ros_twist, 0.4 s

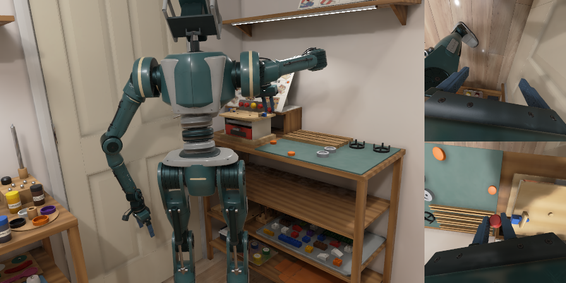R 420 -307 1050, 10 -18 -98, 39 91 -12, 25. L 130 327 514, 14 -14 -98, 72 70 0, 110. Base. Camera -1325 -215 1387, 95 12 -28, 11 -99 -6

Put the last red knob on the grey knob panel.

right_twist: {linear: {x: 0.113, y: 0.056, z: 0.047}, angular: {x: -0.30, y: -0.86, z: -0.41}}
right_gripper: {position: 0.000}
left_twist: {linear: {x: 0.000, y: 0.000, z: 0.000}, angular: {x: 0.00, y: 0.00, z: 0.00}}
left_gripper: {position: 0.110}
cmd_vel: {linear: {x: 0.000, y: 0.000}, angular: {z: 0.000}}
